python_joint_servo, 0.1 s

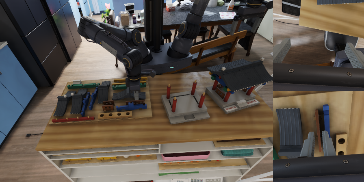R joints 38 46 60 94 -61 77 -45, 493 -237 84, 0 0 -100, 99 -12 0, 15. L joints 1 -5 -10 94 -20 87 -10, 340 371 287, 0 0 -100, 0 -100 0, 110. Torso joints 539. Base. Camera 1066 -274 650, -73 5 -68, 14 99 -8
right.servo_j([0.671, 0.810, 1.041, 1.642, -1.060, 1.347, -0.781])
right.gripper.move(0.015)
left.servo_j([0.015, -0.085, -0.170, 1.642, -0.357, 1.520, -0.178])
left.gripper.move(0.110)
torso.move(0.539)
base.move(0.000, 0.000, 0.000)

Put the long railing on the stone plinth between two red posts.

right.servo_j([0.681, 0.853, 1.027, 1.660, -1.107, 1.317, -0.759])
left.servo_j([0.016, -0.084, -0.170, 1.644, -0.357, 1.518, -0.178])
